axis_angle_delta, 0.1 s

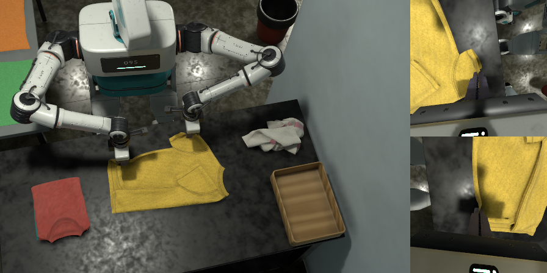R 399 -58 14, 5 0 -100, 100 2 5, 3. L 309 199 14, 0 0 -100, -100 -2 0, 4. Base. Camera 1182 7 1882, -41 12 -90, 13 99 7

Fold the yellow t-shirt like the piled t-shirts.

right position: 0.3 0.0 -0.3; rotation: -0.88 0.07 0.48 0.2; gripper: 0.0
left position: 0.4 0.0 -0.3; gripper: 0.0
